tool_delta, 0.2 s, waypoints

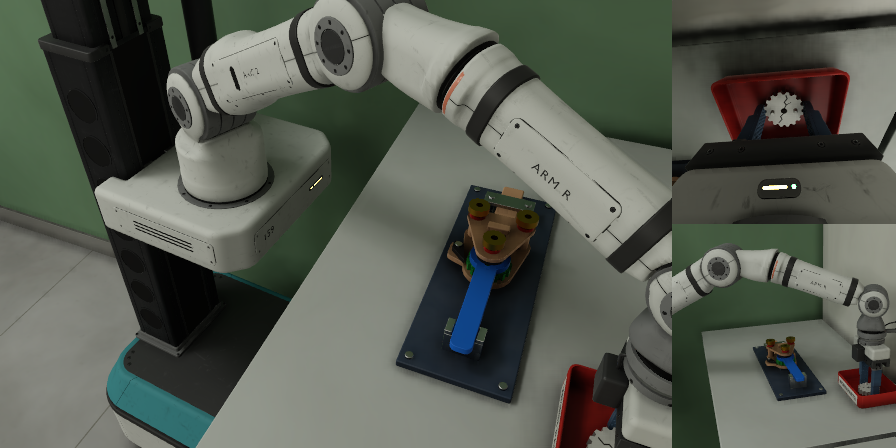R 268 542 294, -1 100 -1, -39 -1 -92, 54. Base. Camera 562, -1 65 76, 100 1 0

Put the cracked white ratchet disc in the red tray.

R500500500501500501510 B500500500
